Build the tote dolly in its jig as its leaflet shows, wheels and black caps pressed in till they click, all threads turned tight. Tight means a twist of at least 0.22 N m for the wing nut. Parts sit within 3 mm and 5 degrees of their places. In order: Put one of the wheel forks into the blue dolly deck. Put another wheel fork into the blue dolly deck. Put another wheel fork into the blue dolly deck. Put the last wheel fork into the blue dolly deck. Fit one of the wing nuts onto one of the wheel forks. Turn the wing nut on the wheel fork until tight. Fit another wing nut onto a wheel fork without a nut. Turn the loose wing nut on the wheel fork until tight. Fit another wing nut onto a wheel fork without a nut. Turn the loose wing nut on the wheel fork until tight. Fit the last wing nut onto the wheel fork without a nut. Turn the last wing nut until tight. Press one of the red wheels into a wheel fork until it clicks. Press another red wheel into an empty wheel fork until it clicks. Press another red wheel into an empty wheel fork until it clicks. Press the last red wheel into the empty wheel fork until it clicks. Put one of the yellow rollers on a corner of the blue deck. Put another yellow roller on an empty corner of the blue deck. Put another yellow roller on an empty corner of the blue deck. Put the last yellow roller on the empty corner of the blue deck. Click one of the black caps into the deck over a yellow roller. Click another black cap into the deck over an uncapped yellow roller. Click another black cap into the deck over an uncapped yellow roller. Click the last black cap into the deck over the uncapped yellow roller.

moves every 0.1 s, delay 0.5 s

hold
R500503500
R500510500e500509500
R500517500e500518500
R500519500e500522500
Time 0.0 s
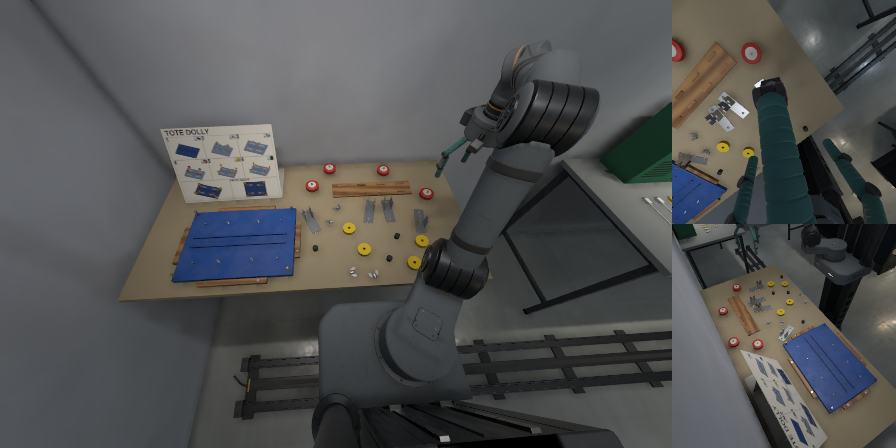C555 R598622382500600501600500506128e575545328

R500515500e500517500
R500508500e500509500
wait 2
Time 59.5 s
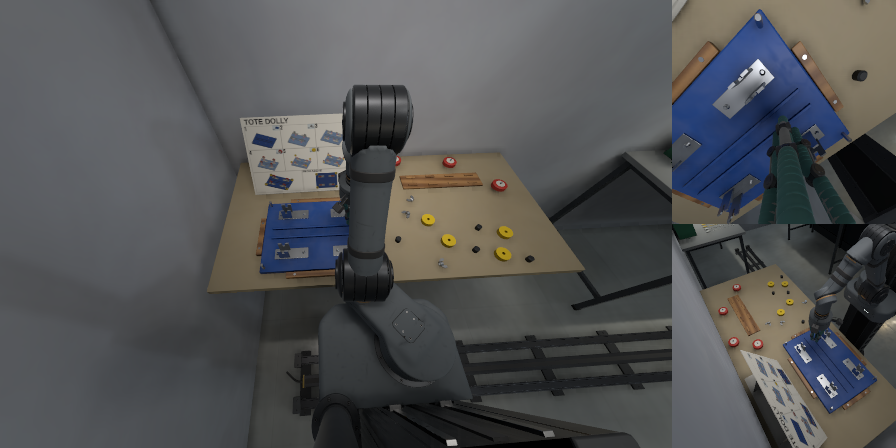C555 R511662369501600499599499516017e512546329

R453501518501482501500
R460500516501485501500
R469500513501486501500
R483500507500479502500
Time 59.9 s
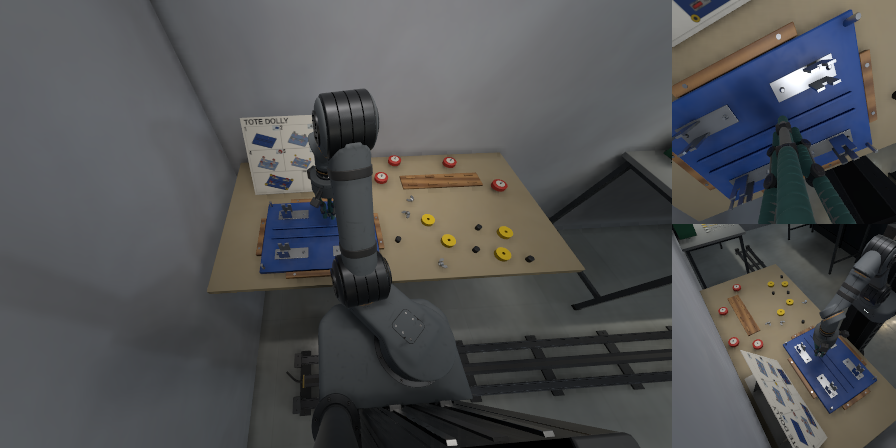C555 R489662376501600498591500542017e501552335

R495500502500470501500
R501499501500461501500
R501499501500455501500
R501500501500453501500
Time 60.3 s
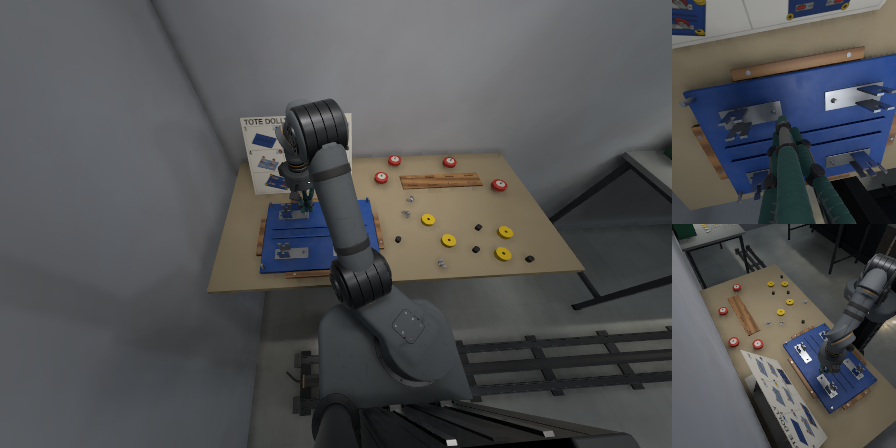C555 R470662383501600499578500563017e492558340

R500500500499453500500
R500500500499453500500
R500500500500452500500
R500500500500452501500
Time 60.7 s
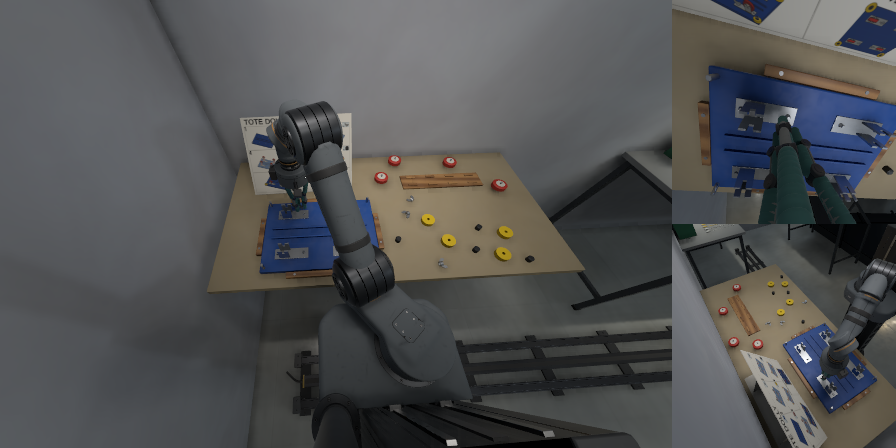C555 R467662385500600500537500593017e492558341

R500500500500453501500
R501500500499459500500
R501500500500467500500
R500500500500481500500
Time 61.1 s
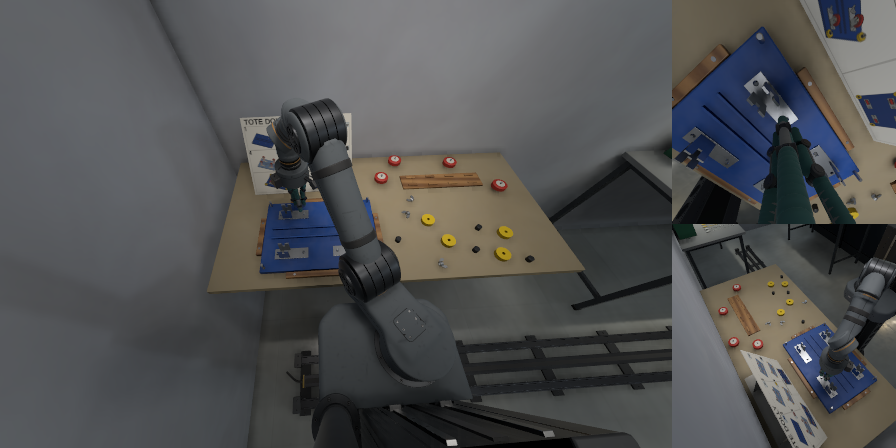C555 R467662385500600500458500591017e494558342

hold
hold
R504509502500500500500
R508518503
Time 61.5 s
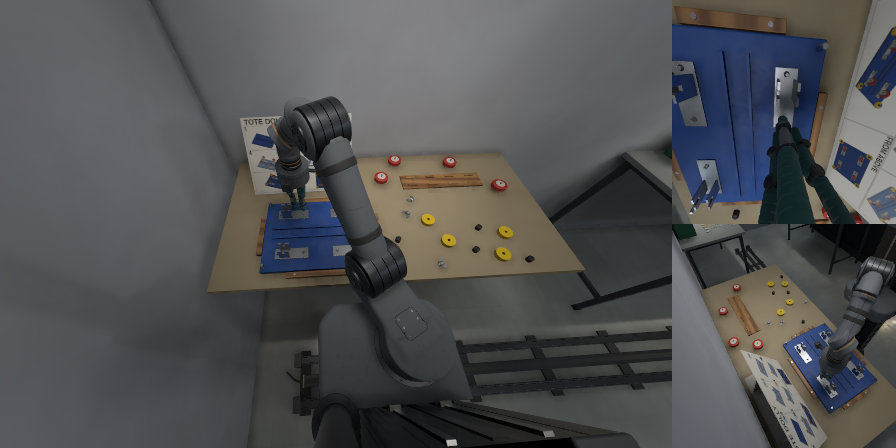C555 R468662384500600499416501555017e496558343

R506517503
R502511501
R500507500501499501500
R499507500
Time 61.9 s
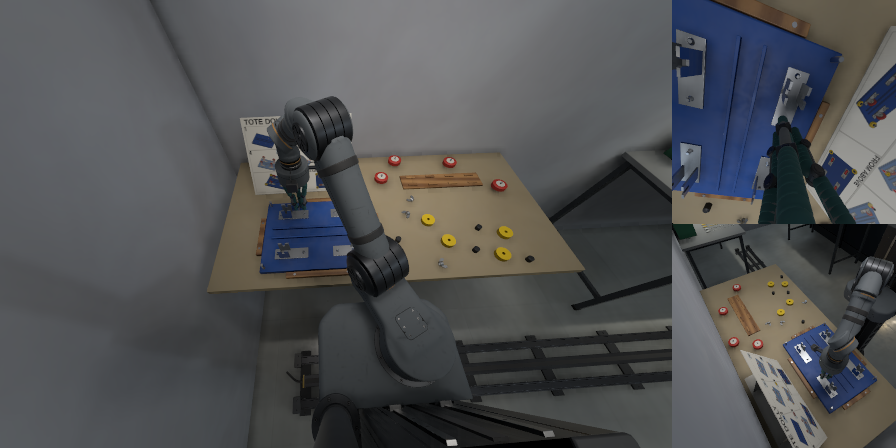C555 R468662385500600500411500545017e496558344

R500506500500500500500
R500505500
hold
hold
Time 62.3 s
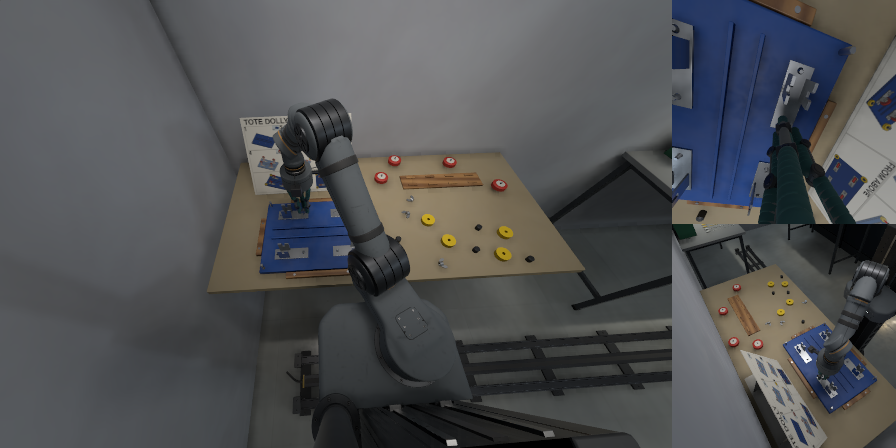C555 R470669385500600499411500545017e496560346

R499501500500508500500e496500498
R499501500500517500500
R499501500500529500500
R499501500500540500500
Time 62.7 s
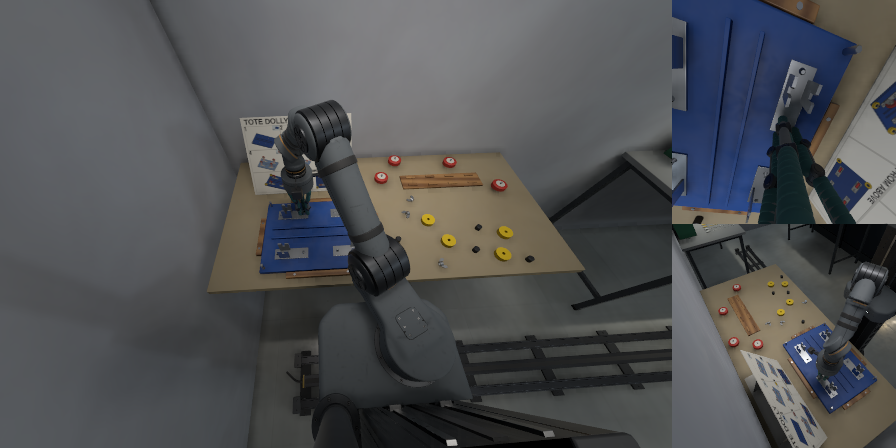C555 R470671386500600500411500545017e495561347

R499501500501547500500
R499501500501551500500
R499501500500552500500
R499501500500552500500
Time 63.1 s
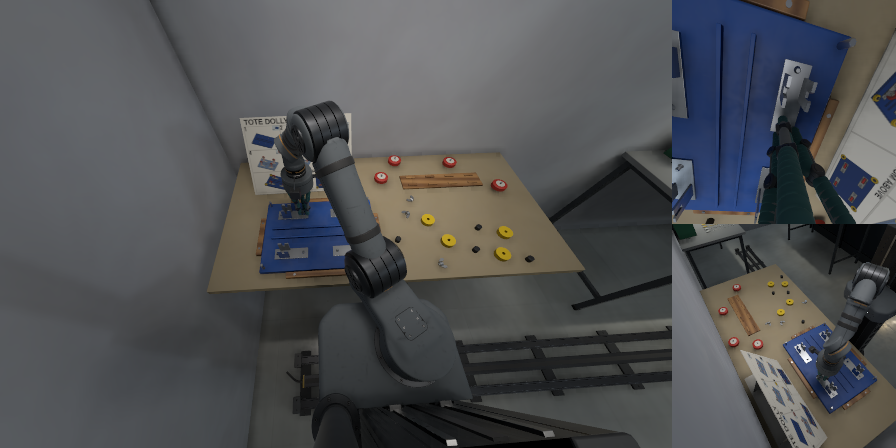C555 R470671386500600500420500560017e494561346

R499501500501552500500
R499501500501552500500
R499501501500552500500
R499501501500553500500
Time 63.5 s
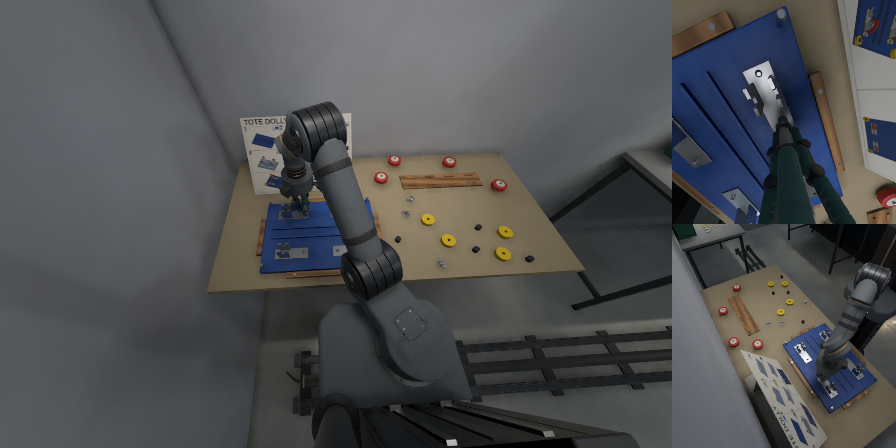C555 R470671386500600500478500598017e493561346

R499501501501553499500
R499501501500553499500e493504494
R499501501500552499500
R499501501501552499500
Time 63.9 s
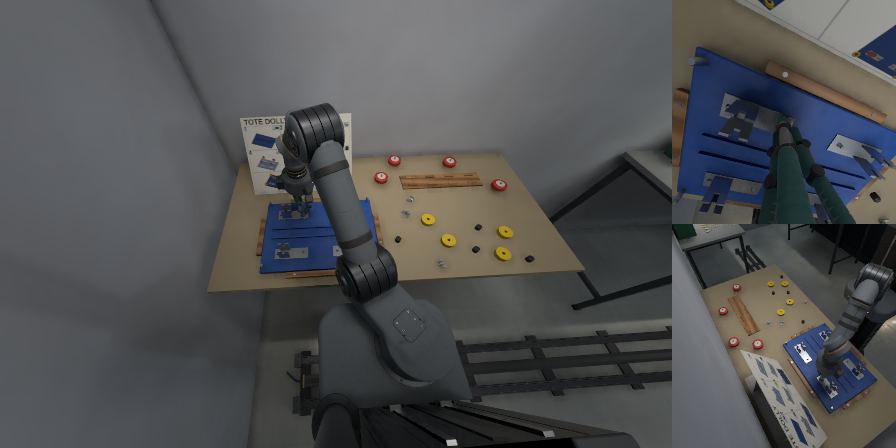C555 R470671385499600499561501579017e492562345

R500501501501552499500
R500501501500553500500
R500501501500553499500
R500501501500552499500
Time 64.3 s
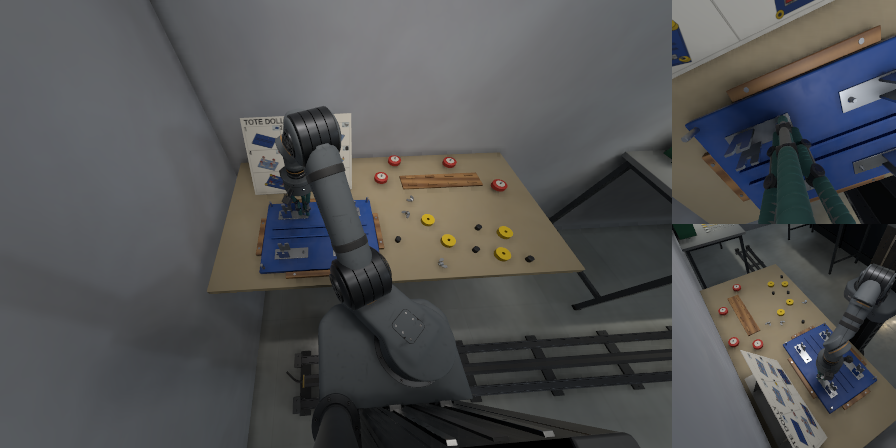C555 R470671385499600499598501522017e490563343

R500501501500552499500
R500501501500552499500
R500501501500552499500
R501501500500552499500
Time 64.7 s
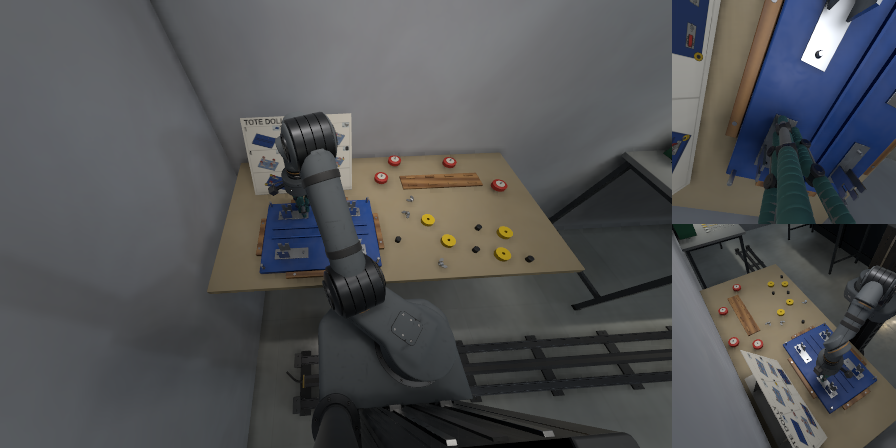C555 R470671385499600500585501447017e489564341

R501501500500552499500
R501501500500551499500
R501501500500546499500
R501501500499540499524
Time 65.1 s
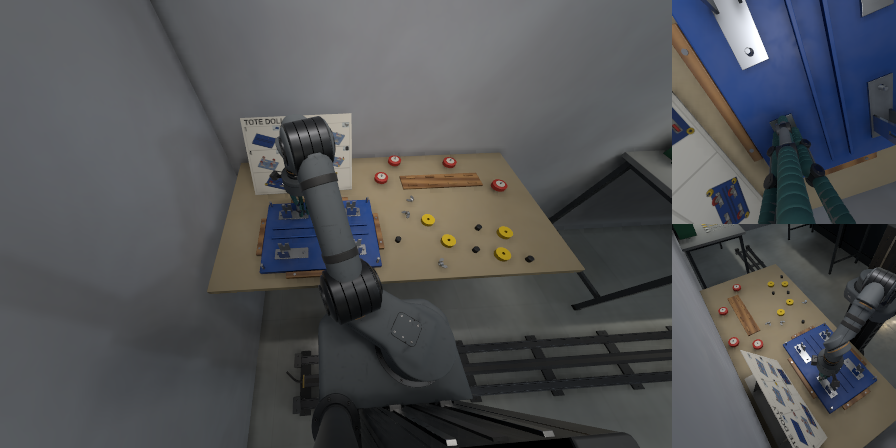C555 R470671385499600500513500401017e488565340

R501501500499530499500
R501501499500519499500
R500500499500509500500
R499499500500500500500
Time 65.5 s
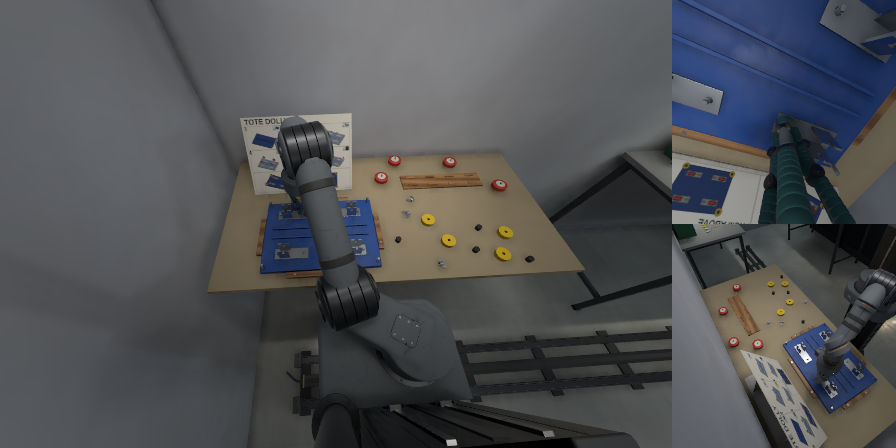C555 R470671385499600501448500414017e487566338

R499500501500487500500
R500500500500473500500
R501500500500459500500
R500500500500450500500e500500501
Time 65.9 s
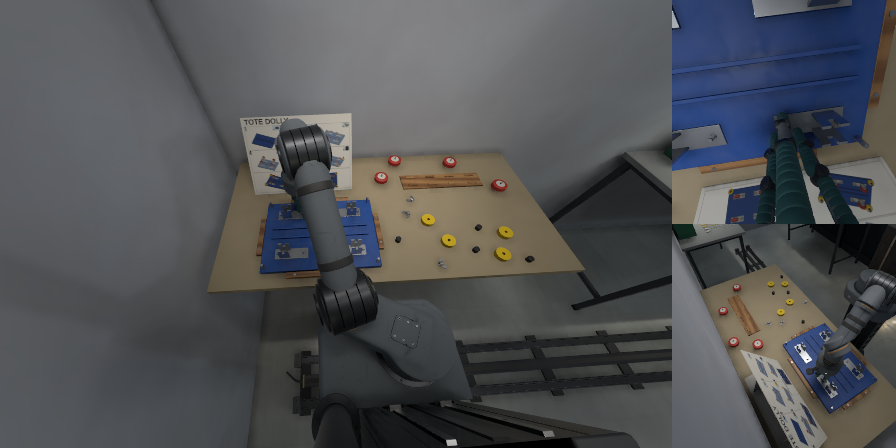C555 R470672385500600500419500441041e487567338

R500500500500446500500
R499500500500445500500
R500500500499445500500
R501500500499446500500
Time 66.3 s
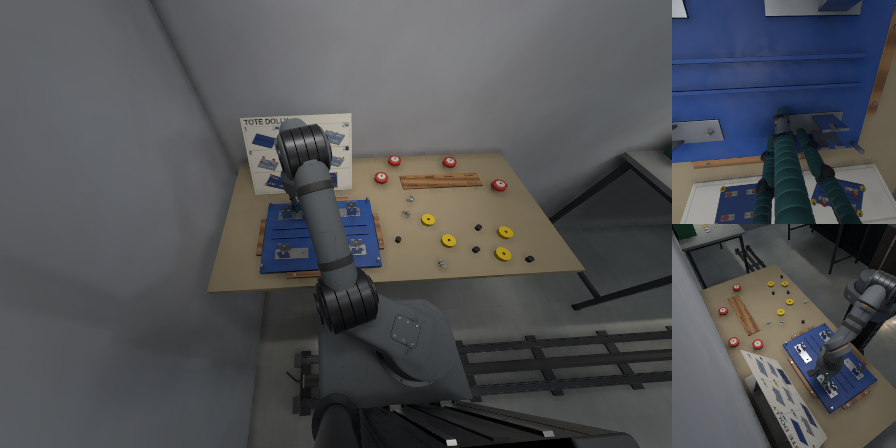C555 R470672385500600500439500421041e487566339

R501500501500446501500
R500500500500445501500
R500500500499445500500
R500500500499446500500
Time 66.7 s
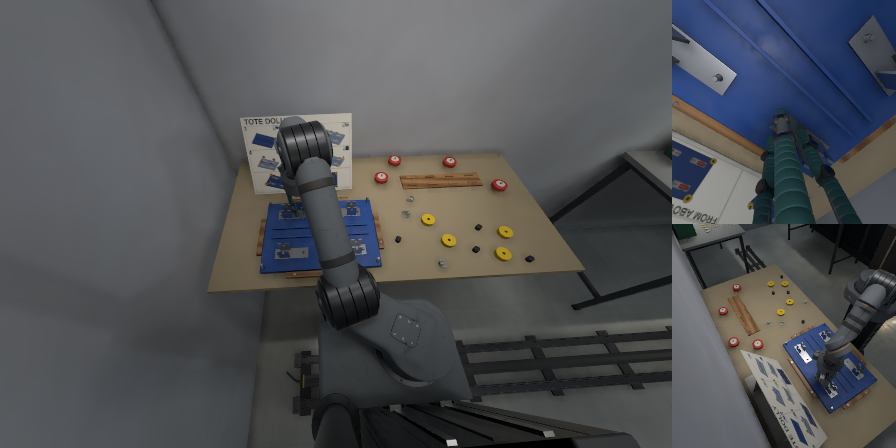C555 R470671385500600500515500401041e488565340

R500500501500446501500
R500500500500445501500
R500500500499445500500
R500500500499445500500
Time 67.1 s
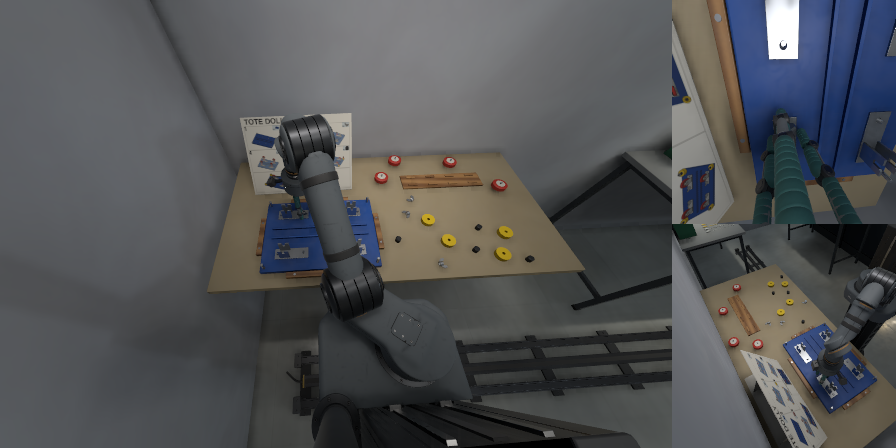C555 R470671385500600500583500445041e489563341

R500500500500445500500
R501500500500446500500
R500500500500446500500
R500500500499446500500
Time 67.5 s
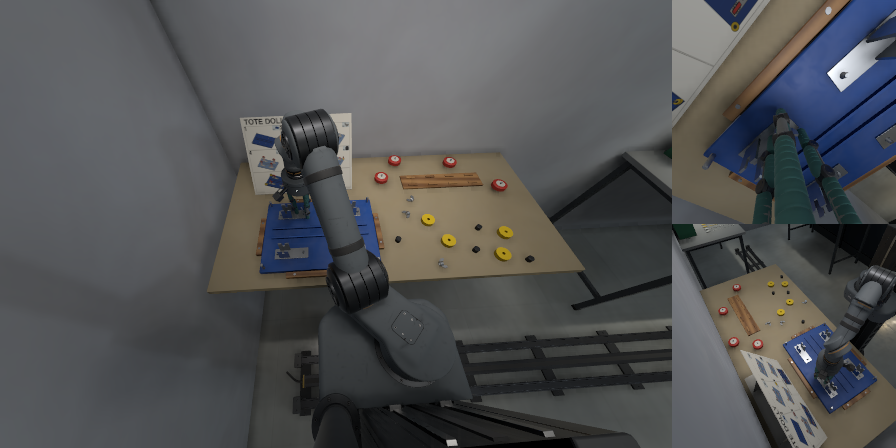C555 R470671385500600500594500534041e490562343

R500500500499445500500
R501500501499445501500
R501500501500445501500e502500501
R500500500500446500500
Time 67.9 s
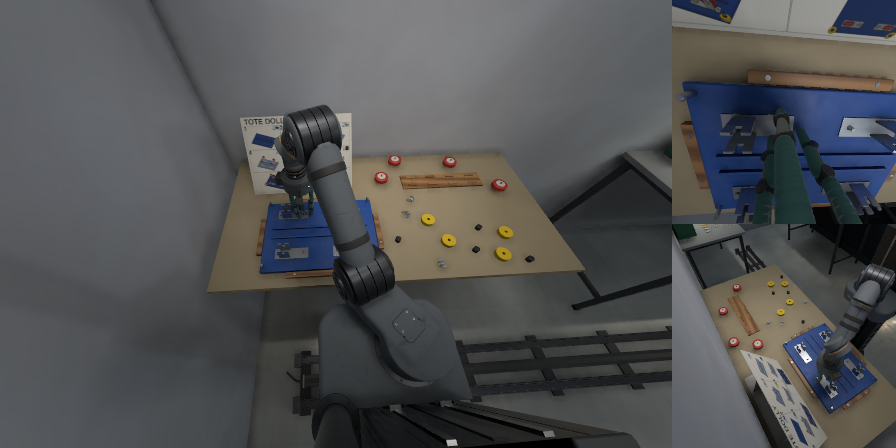C555 R470671385500600500539500592041e492561344

R499500499500448500500
R500500500500451500500
R501500501500462500500
R500500500500474500460
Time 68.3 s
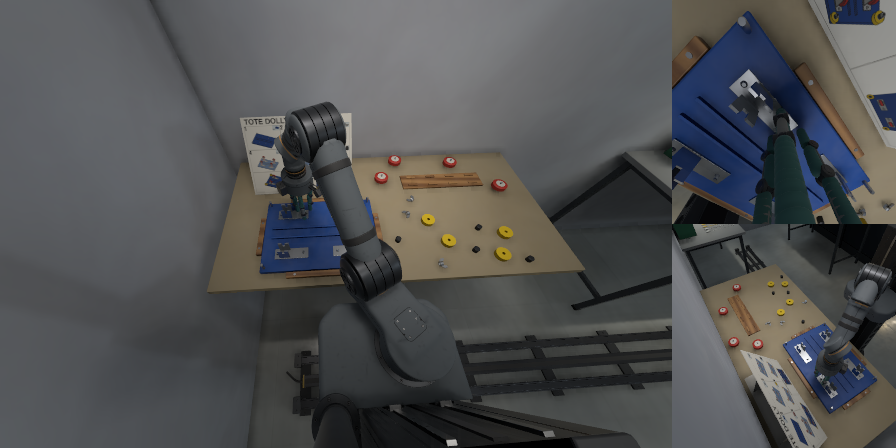C555 R470671386500600500467500595041e494561346

R500500500500486500500
R500500500500493500500
hold
R500500500
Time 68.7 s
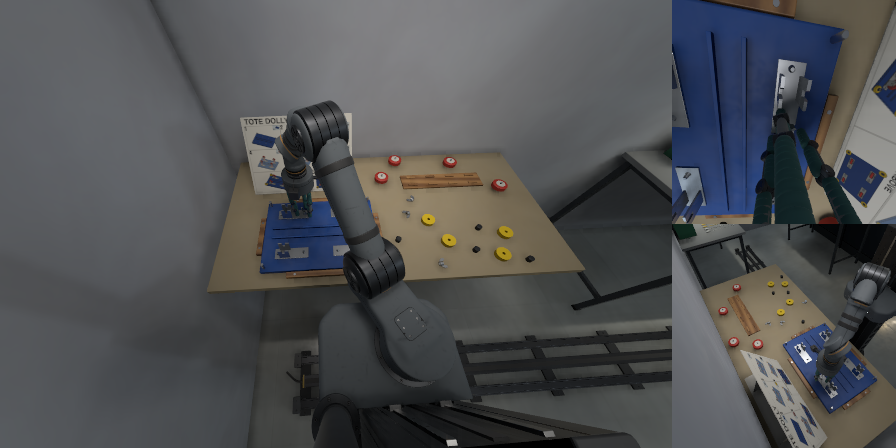C555 R470671385500600500411500546041e494561346

hold
hold
hold
hold
